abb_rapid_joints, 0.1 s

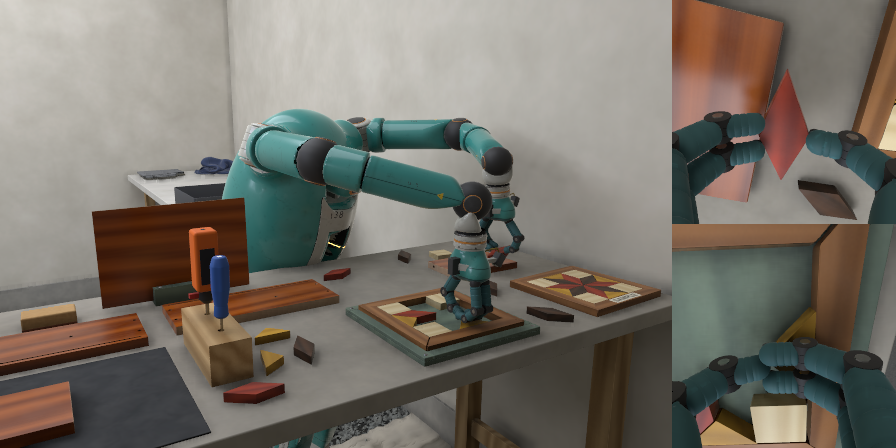R joints 93 57 -85 58 99 -76 50, 615 -335 25, 0 -1 -100, 87 -49 0, 0, tips 0 -18 128, 12 -8 125, -12 -8 126. L joints 105 36 -85 73 -89 84 38, 564 74 63, 4 11 -99, 93 -38 0, 29, tips 0 25 130, 12 -21 131, -12 -21 132. Torso joints 447. Base. Camera 923 -1303 432, -51 83 -21, 85 52 -1
T_ROB_R: MoveAbsJ [93.5,56.6,-85.4,57.6,98.6,-76.3,49.6], vmax, fine, tool0;
T_ROB_R: g_MoveTo 0.0;
T_ROB_R: Set_thumb [0.0,-18.4,127.7];
T_ROB_R: Set_index [11.5,-7.8,125.2];
T_ROB_R: Set_middle [-11.5,-8.1,125.8];
T_ROB_L: MoveAbsJ [104.5,35.9,-85.4,73.4,-89.4,83.7,37.5], vmax, fine, tool0;
T_ROB_L: g_MoveTo 29.0;
T_ROB_L: Set_thumb [0.0,24.6,129.9];
T_ROB_L: Set_index [11.5,-21.4,131.4];
T_ROB_L: Set_middle [-11.5,-21.5,131.7];
Set_torso [447.5];
Set_base [0.0,0.0,0.0];

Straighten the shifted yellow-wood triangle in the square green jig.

T_ROB_R: MoveAbsJ [94.8,57.3,-84.8,57.5,98.5,-77.9,49.8], vmax, fine, tool0;
T_ROB_R: Set_thumb [0.0,-8.5,122.5];
T_ROB_R: Set_index [11.5,-8.9,124.5];
T_ROB_R: Set_middle [-11.5,-9.4,125.2];
T_ROB_L: MoveAbsJ [104.4,35.7,-85.4,73.0,-89.4,83.7,37.4], vmax, fine, tool0;
T_ROB_L: g_MoveTo 14.0;
T_ROB_L: Set_thumb [0.0,10.0,121.3];
T_ROB_L: Set_index [11.5,-9.7,125.6];
T_ROB_L: Set_middle [-11.5,-10.2,127.0];
Set_base [0.1,0.0,0.0];
